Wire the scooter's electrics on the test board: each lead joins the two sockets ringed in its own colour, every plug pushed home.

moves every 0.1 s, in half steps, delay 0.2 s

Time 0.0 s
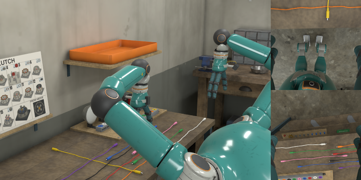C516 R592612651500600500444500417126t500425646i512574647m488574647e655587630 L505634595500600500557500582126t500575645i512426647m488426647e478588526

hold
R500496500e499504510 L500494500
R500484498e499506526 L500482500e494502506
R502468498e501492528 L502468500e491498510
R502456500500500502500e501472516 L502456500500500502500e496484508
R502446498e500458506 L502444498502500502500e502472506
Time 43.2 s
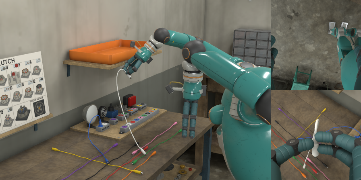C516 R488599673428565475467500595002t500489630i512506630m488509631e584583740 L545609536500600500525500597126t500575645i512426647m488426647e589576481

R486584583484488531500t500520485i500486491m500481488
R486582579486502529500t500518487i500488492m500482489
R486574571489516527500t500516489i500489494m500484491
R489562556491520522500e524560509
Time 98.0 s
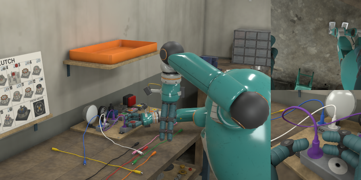C516 R487671721401510493492489599025t500478630i512520631m488520630e620660726 L527609530499600500526500597126t500575645i512426647m488426647e571576475

R538478502
R534478504
R526482503
R514490501
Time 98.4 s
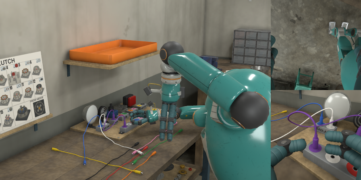C516 R495667722401510493492489599027t500477629i512521631m488521630e628657727 L528609530500600500526500597126t500575645i512426647m488426647e571576475

Rt500501500
hold
hold
R522488501500492492500t500500501
R544474502501484482500
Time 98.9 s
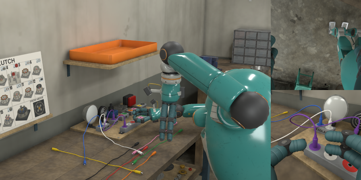C516 R497665722401510493492489599026t500478629i512521631m488521630e630656727 L528609530500600500526500597126t500575645i512426647m488426647e571576475

R542474492503480472500
R533482482504478466500e489340565
R523486475506480462500e471348549
R516490461508488454500e464388530
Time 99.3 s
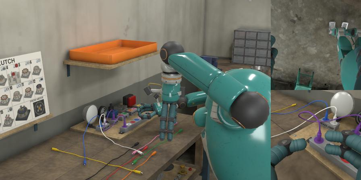C516 R505661720407529479476490596026t500477630i512521631m488521630e632627742 L528609530499600500526500597126t500575645i512426647m488426647e571576475

R511494448511496448500
R505496450510506452500
R500498454510514456500
R498502454508522458500
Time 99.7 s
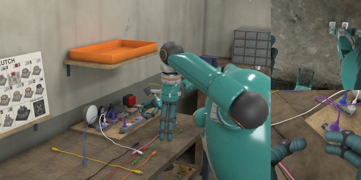C516 R508660709423561479469494595026t500477630i512521631m488521630e622613746 L528609530500600500526500597126t500575645i512426647m488426647e571577475

R496502454506526460500
R493502450504530460500
R493504446502534458500
R491504441498540456500e356532462
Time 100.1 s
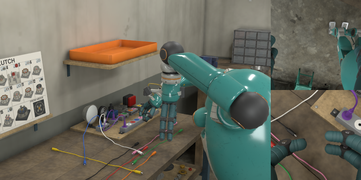C516 R508662699444582495486497599026t500477630i512521631m488521630e602621746 L528609530499600500526500597126t500575645i512426647m488426647e571577475

R489506437496542456500e360518451
R489508435494544458500e373508443
R491510433492546460500e391488446
R491514433488548463500e410472453
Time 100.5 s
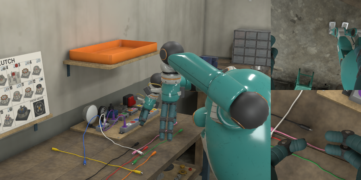C516 R507664686474596505517499599026t500477630i512521631m488521630e572626735 L527609530499600500526500597126t500575645i512426647m488426647e571576475

R489514433486550467500e426466458
R491518433483550471500e442478461
R493520436483550477500e456490466
R495524440485546481500e470508470
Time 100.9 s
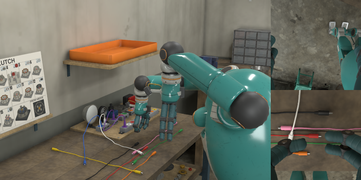C516 R506668670502600499552500586026t500477630i512521631m488521630e555621725 L527609530500600500526500597126t500575645i512426647m488426647e571576475

R495526446489536487500
R499528452492526494500
R500526462494516498500
R501514482
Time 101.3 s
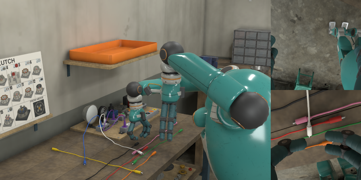C516 R505673658511599488574500568026t500477630i512521631m488521630e550624719 L528609530500600500526500597126t500575645i512426647m488426647e571577475

hold
R500500500500500500500
R500500500
R500508502
R498526506
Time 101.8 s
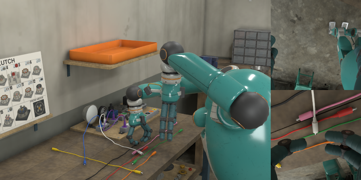C516 R505675655511598487576500565026t500477630i512521631m488521630e549626718 L528609530499600500526500597126t500575645i512426647m488426647e571577475

R496540508
R496542508
R496536504500498500500
R498530502
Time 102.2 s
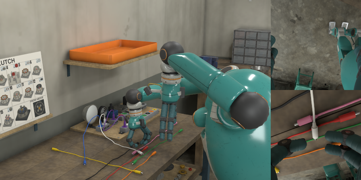C516 R505681657512598487576500565026t500477630i512521631m488521630e550629718 L528609530500600500526500597126t500575645i512426647m488426647e571577475

R500526500
R502518500
R500512500
hold
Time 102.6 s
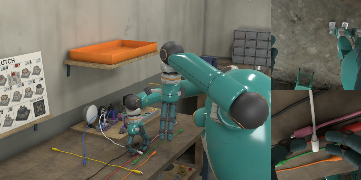C516 R504687657512598487575500566026t500477630i512521631m488521630e551631717 L528609530500600500526500597126t500575645i512426647m488426647e571577475

hold
hold
hold
R502500502i500502501
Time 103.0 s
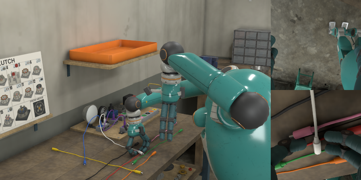C516 R504688657512598487575500566026t500478630i512520630m488521630e551631717 L528609530500600500526500597126t500575645i512426647m488426647e571577475

R502496502i500502502
R500494508
R499496510
R500504506
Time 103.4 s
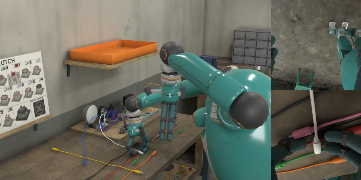C516 R504688657512598487575500566027t500477630i512521631m488521630e551631717 L527609530500600500526500597126t500575645i512426647m488426647e571577475

R500508502i500499499
R500508500
hold
hold
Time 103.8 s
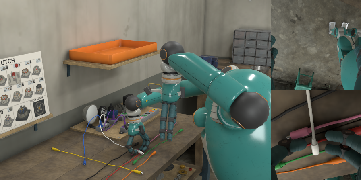C516 R504688658511599487575500566026t500478630i512521631m488521630e551631718 L528609530499600500526500597126t500575645i512426647m488426647e571577475

hold
hold
Rt500505499i500496500m500495500
hold
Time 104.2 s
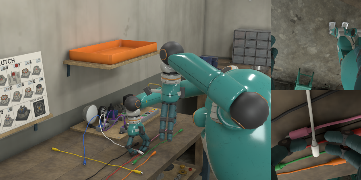C516 R504688658512599487575500566026t500477630i512521630m488521630e551631717 L528609530500600500526500597126t500575645i512426647m488426647e571577475

Rt500504500i500496501
Rt500503500i500496500m500495500
Ri500495500m500495500
Rt500503500i500495500m500495500
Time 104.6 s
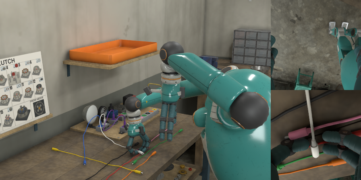C516 R504688658512598487575500566017t500482629i512517630m488517630e551631718 L528609530500600500526500597126t500575645i512426647m488426647e571577475

Rt500504500i500495500m500495500
Rt500504500i500495500m500495500
Rt500499500i500495500m500500501
Ri500495501m500501500
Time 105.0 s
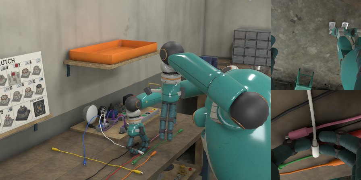C516 R504688658512598487575500566008t500485630i512511630m488511631e551631718 L528609530499600500526500597126t500575645i512426647m488426647e571577475

Ri500495500
Ri500495500
Ri500495500
Rt500504499i500498499m500497499
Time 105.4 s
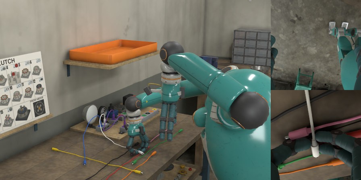C516 R504688658511598487575500566008t500484630i512505631m488512631e551631718 L528609530499600500526500597126t500575645i512426647m488426647e571577475

Rt500513493i500493495m500490495
Rt500520487i500487490m500484490
R500498500t500518488i500487491m500486491
R500492500t500514491i500489493m500488493
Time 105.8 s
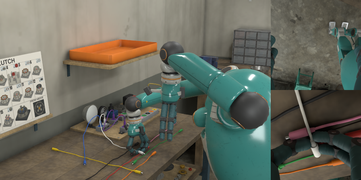C516 R504688658511598487575500566002t500487629i512503630m488510630e551631718 L528609530500600500526500597126t500575645i512426647m488426647e571577475

R500486500
R500482500m500487493
R500478500t500514491
R498474500
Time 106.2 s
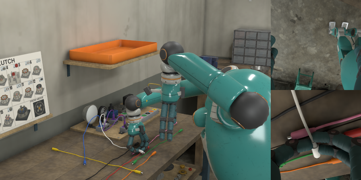C516 R504686658511598487575500566001t500488628i512502629m488510630e551630718 L528609530500600500526500597126t500575645i512426647m488426647e571577475

R498478500
hold
hold
hold
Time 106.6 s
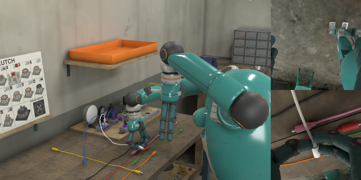C516 R504682658511598487575500566001t500488628i512502629m488510630e551628718 L528609530500600500526500597126t500575645i512426647m488426647e571577475

R501472520504496502500
R504446544508488506500
R508438569513474515500
R515446587519462521500
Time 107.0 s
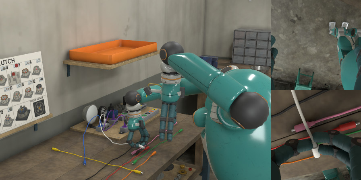C516 R504677661510599489573500568001t500488628i512502629m488510630e552624721 L527609530500600500526500597126t500575645i512426647m488426647e571577475

R517454593521458527500
R517464591522456533500
R517474587520456537500
R516482581516458537500
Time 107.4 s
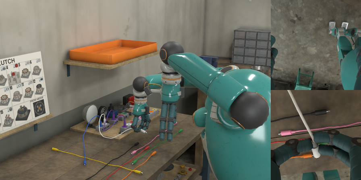C516 R507666680492600504552501586001t500488628i512502629m488510630e565614734 L527609530500600500526500597126t500575645i512426647m488426647e571577475

R512486575514458539500
R510488571510458541500
R509492565506460540500
R505494560504462538500
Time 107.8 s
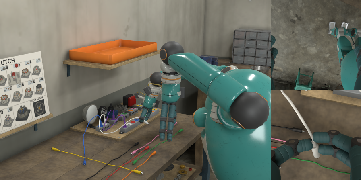C516 R509662698460591508521500598001t500488628i512502629m488510630e590605745 L528609530500600500526500597126t500575645i512426647m488426647e571577475

R499494554500464536500
R495494550496466536500
R493496550494468536500t500515491i500488493
R492496546494472536500t500517488i500487491m500485491
